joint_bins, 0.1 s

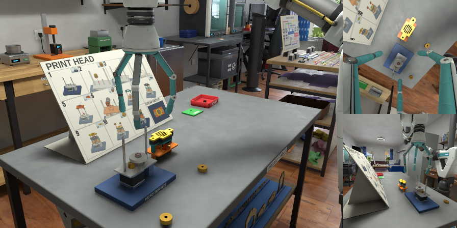R joints 125 -1 -105 77 -58 83 63, 465 189 170, 0 1 -100, -99 -16 0, 116, tips 0 -64 199, 56 33 199, -55 32 200. Torso joints 278. Base. Camera -46 624 415, 65 -68 -34, -72 -69 0

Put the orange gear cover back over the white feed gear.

126 139 126 134 124 128 123 170 128 128 128 128 128 128 128 128 128 128 128 128 128
